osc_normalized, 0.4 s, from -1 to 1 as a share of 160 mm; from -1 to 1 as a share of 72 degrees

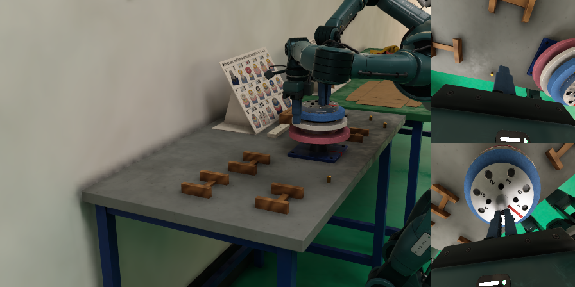R 374 53 185, 0 1 -100, -58 -81 -1, 8. L 394 245 172, 0 1 -100, 1 -100 -1, 0. Base. Camera -165 1730 620, 47 -83 -31, -88 -48 -3

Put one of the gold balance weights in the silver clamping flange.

[0.002, -0.003, 0.009, 0.000, 0.000, 0.009, 0.58, 0.000, 0.000, 0.000, 0.000, 0.000, 0.000, 0.98, 0.000, 0.000, 0.000]
